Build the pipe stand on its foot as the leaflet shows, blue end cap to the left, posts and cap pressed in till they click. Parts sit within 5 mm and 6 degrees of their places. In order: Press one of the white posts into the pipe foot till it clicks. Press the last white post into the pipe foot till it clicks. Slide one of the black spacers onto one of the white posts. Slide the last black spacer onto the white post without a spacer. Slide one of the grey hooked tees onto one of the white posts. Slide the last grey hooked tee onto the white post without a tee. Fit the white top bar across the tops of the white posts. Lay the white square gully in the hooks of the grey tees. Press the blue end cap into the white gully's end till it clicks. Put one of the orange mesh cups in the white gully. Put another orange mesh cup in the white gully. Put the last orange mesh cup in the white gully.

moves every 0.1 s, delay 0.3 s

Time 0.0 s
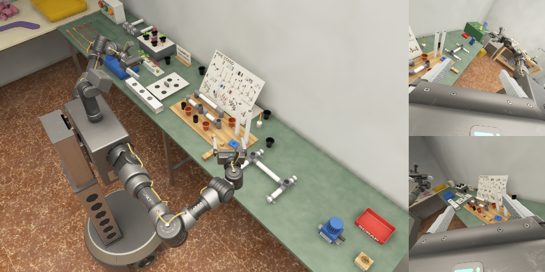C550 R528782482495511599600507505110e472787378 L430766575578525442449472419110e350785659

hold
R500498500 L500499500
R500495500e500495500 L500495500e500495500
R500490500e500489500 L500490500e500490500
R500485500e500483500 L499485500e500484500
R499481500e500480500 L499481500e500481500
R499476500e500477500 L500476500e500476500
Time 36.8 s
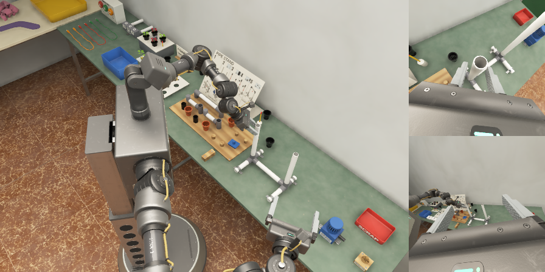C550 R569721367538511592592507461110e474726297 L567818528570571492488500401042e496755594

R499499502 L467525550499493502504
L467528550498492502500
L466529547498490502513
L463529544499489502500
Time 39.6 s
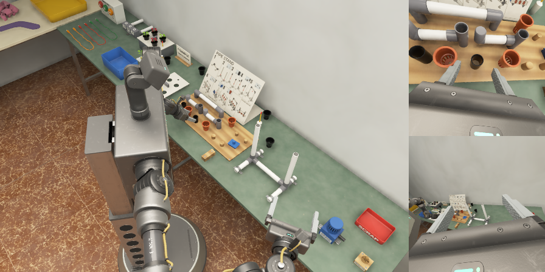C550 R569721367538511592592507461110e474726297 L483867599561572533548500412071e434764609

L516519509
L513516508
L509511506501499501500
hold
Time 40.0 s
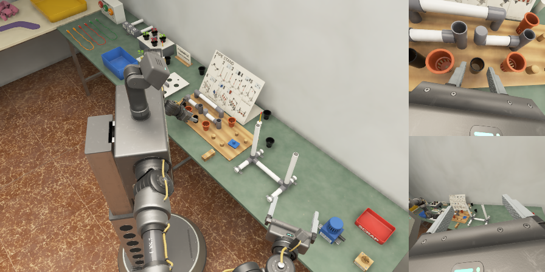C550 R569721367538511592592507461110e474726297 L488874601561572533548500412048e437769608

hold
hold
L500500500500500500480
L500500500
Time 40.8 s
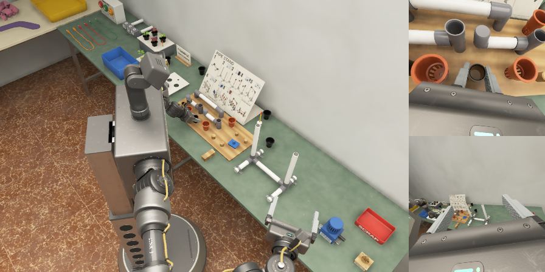C550 R569721367538511592592507461110e474726297 L491877603560572534549501413032e439771607

L500500500500500500494
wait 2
L502488499
L506474498
L519463495
L532459490500500499500
L543458485
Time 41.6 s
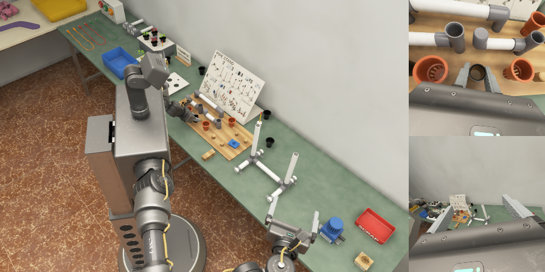C550 R569721367538511592592507461110e474726297 L492874603560572534549501413032e439770608

L548458482499500498500
L550459480499501498500e513486504
L550460477499503498500
L551461474499508498500
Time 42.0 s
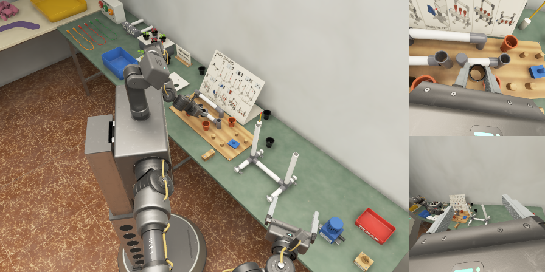C550 R569721367538511592592507461110e474726297 L505858598561572534549500413032e438760611

L551463471499513497500
L551464468500518497500
L550466466500521497500
L549467464500523498500
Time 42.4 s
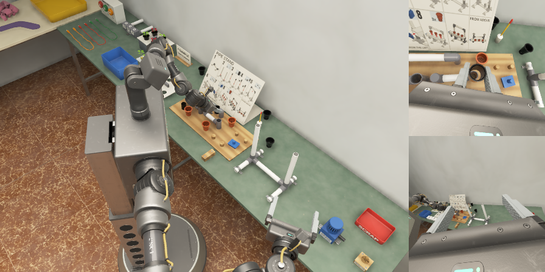C550 R569721367538511592592507461110e474726297 L526842589565570529543498410032e444755612

L548468462500524498500
L548469459501525498500
L546471458501524498500e536496494
L546471456501522499500
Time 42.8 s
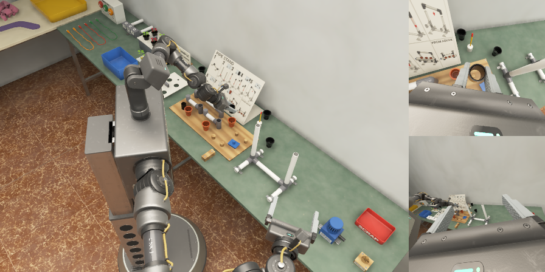C550 R569721367538511592592507461110e474726297 L546828574573567508514497401032e451753612

L544472455502520500500
L543474454502515501500
L542476453501510501500
L541478452501505501500
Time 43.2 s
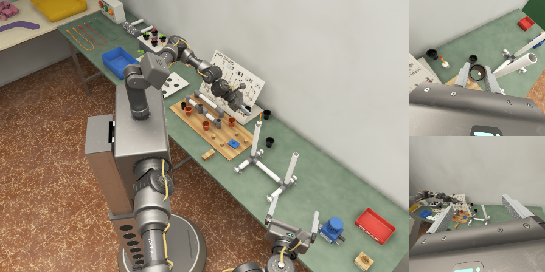C550 R569721367538511592592507461110e474726297 L567815554573566483478499402032e471752608

L540479451501502502500e558490468
L539480449501501502500e558486463
L537483449501500503500e554487460
L535486446501500503500
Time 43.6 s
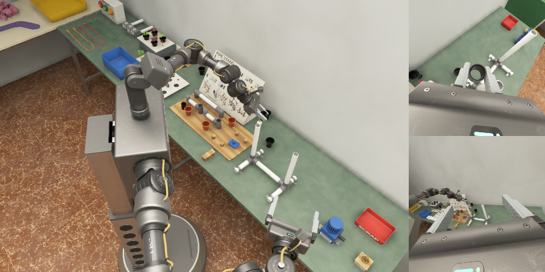C550 R569721367538511592592507461110e474726297 L582806537570567477469500405032e487751601

L533487444501500502500
L530490443501500502500
L529493442
L525498443501500501500
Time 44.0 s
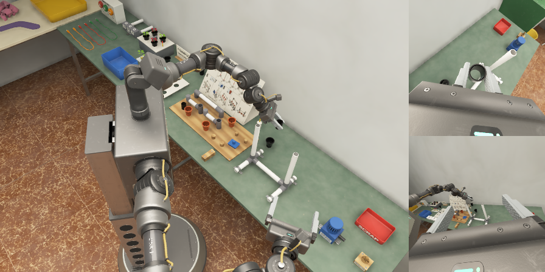C550 R569721367538511592592507461110e474726297 L597800515567570477468500405032e510746583

L521503447
L514508458500500500500
L509512471
L503513487
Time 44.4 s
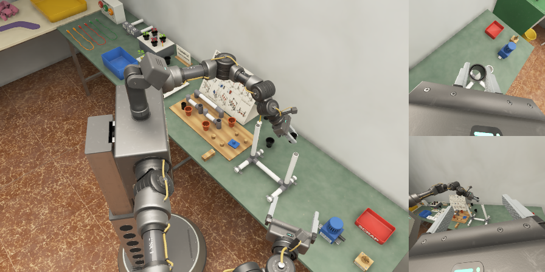C550 R569721367538511592592507461110e474726297 L608798492566572478468500405032e526744561

L500512497
L500507502
L500503502
hold
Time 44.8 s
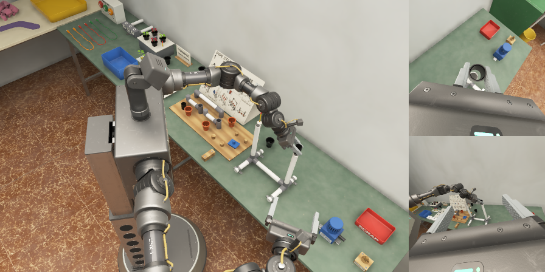C550 R569721367538511592592507461110e474726297 L611802481566572478468500405032e531746548

hold
hold
L499503500
L499506501500501501500
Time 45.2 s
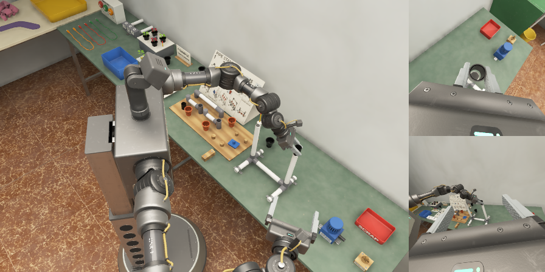C550 R569721367538511592592507461110e474726297 L611804482566572478468500405032e530747548

L499508501
L500508500
L500508500
L500507500
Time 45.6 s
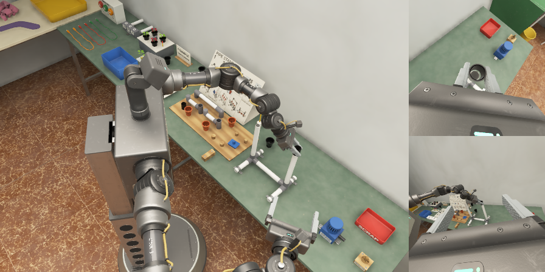C550 R569721367538511592592507461110e474726297 L611805482565573477467500406032e530748548

L500504501
hold
hold
hold
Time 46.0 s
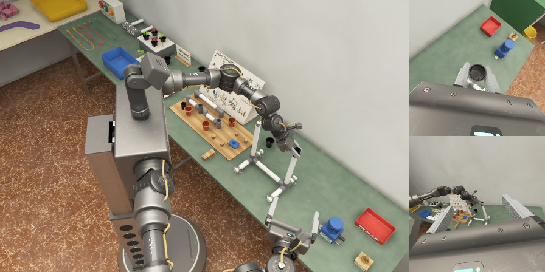C550 R569721367538511592592507461110e474726297 L611809481565573477467500406032e530750548

L500513500500499499500
L500527500500499498500
L500540500499500494500
L501544500497500491500
L500549501497500492500
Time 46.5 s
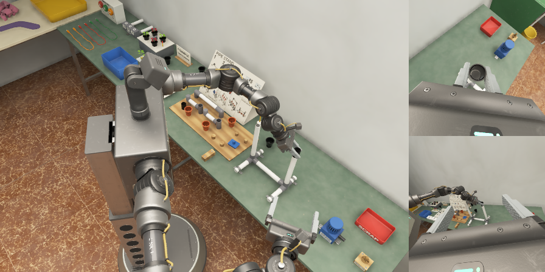C550 R569721367538511592592507461110e474726297 L611810482565572478468500405032e530751548

L500549501
L500551500
L500552500
L500550500
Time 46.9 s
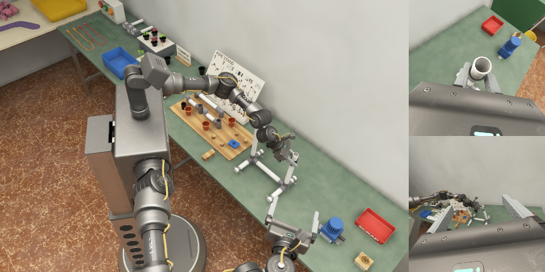C550 R569721367538511592592507461110e474726297 L612828481571566476468500405032e526764549

L500547501
L499539501
L500529500
L500520500
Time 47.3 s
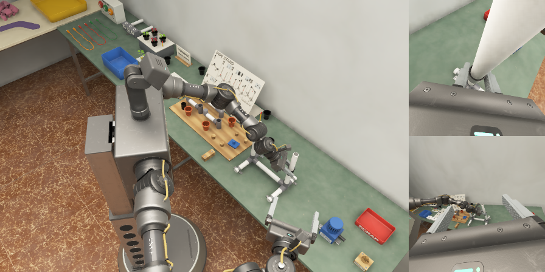C550 R569721367538511592592507461110e474726297 L612848481572565476468500405032e523776542

L500513500
L499509501
L499508501
hold
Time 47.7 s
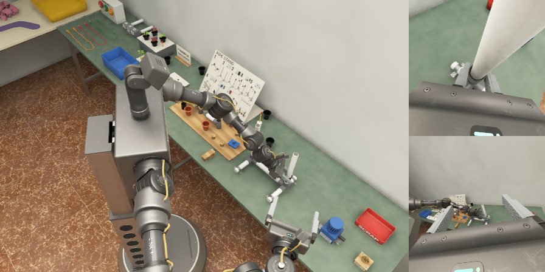C550 R569721367538511592592507461110e474726297 L612862481572565476468500405032e521784534

hold
hold
hold
hold
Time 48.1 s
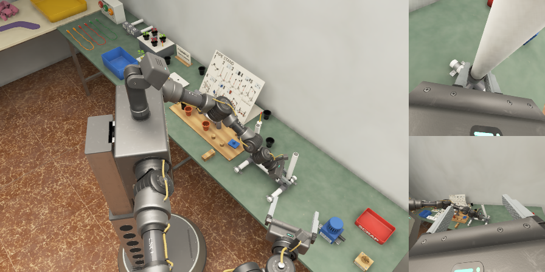C550 R569721367538511592592507461110e474726297 L612865481572565476468500405032e520785533

L500500500500500500516
hold
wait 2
L495495502
L486487505
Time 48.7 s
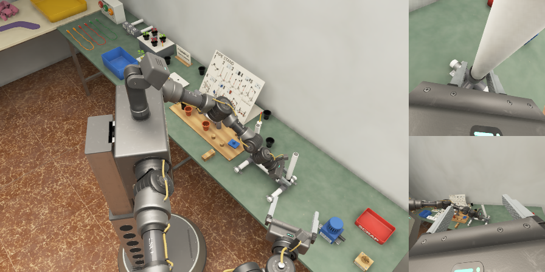C550 R569721367538511592592507461110e474726297 L612865482572565476468501405048e520785532

L476478509e498486541
L466472512e495482549
L458473516
L449476522499501501500
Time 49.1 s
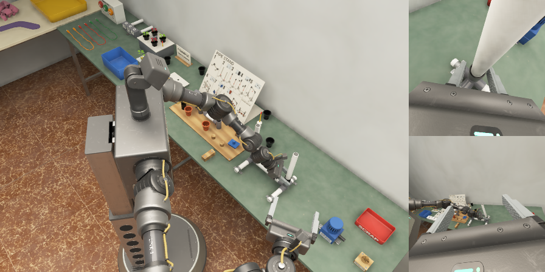C550 R569721367538511592592507461110e474726297 L608861483572565476468501405048e520782542

L444483527499502502500
L442488532499502502500
L443493536498500503500
L444496538498497504500
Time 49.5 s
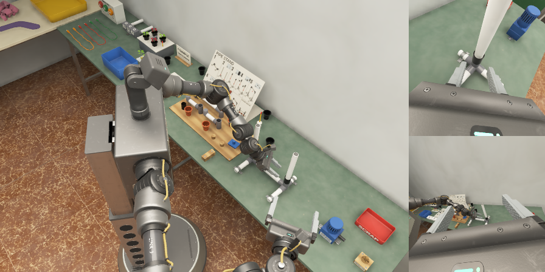C550 R569721367538511592592507461110e474726297 L593852489572565475468500405048e516778558

L445498540498495504503
L445500541498494504500e460493539
L447502543498493504505
L448502545499492504500
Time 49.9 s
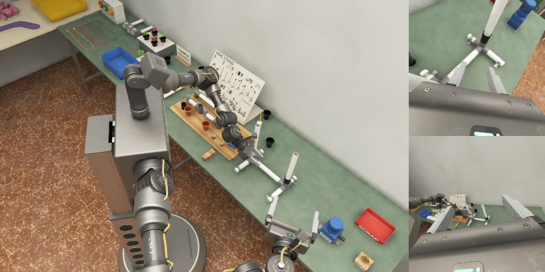C550 R569721367538511592592507461110e474726297 L570848503569567474468497405048e503774579

L449503545500490504503
L450503546500488504500
L452503547500487503504
L453504548501486503500
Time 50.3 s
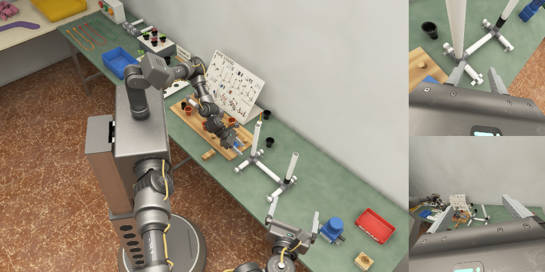C550 R569721367538511592592507461110e474726297 L549848520568571480478493403053e485772595

L452505550502485502503e454493515
L453505550502484501500
L454505551502483500500
L454505552503482500500
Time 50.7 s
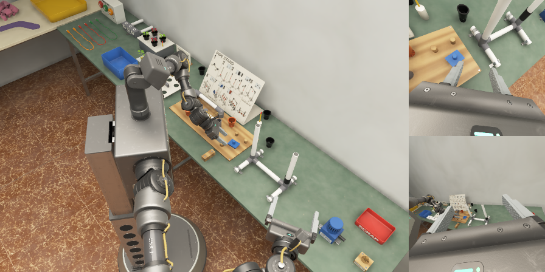C550 R569721367538511592592507461110e474726297 L529849540567574492496493400060e465769605

L455505552503482499503
L456505553503482498500
L456506554504481498500
L456506554504482498500e483496500
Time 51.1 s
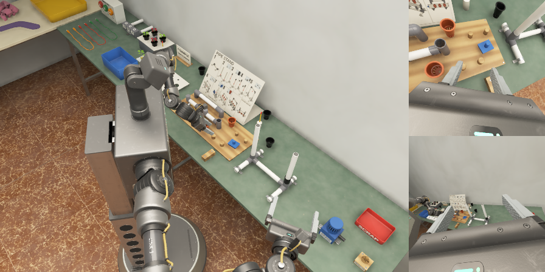C550 R569721367538511592592507461110e474726297 L510851561565575510519496402063e448767609

L456507555504482497500e487495501
L458507555503484497500
L459509554502485497500
L459509554502487498500
